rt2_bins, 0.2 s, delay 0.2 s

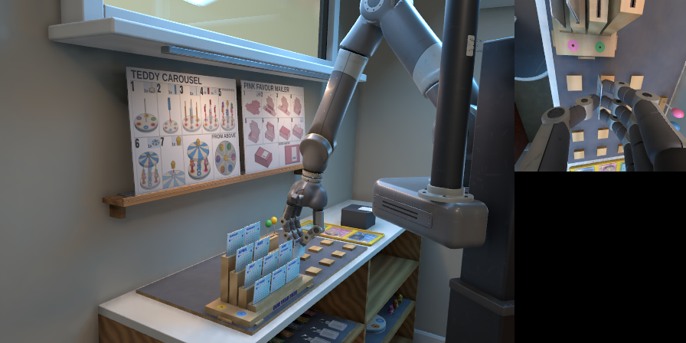R 470 195 104, 12 10 -99, 77 62 16, 0, tips 0 -12 176, 30 9 178, 0 9 178, -30 7 178. Base. Camera -671 697 478, 94 -30 -14, -30 -95 3

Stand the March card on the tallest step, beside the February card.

0 119 147 159 120 128 128 255 128 128 128 128 128 128 128 128 128 128 128 128 128 128 128
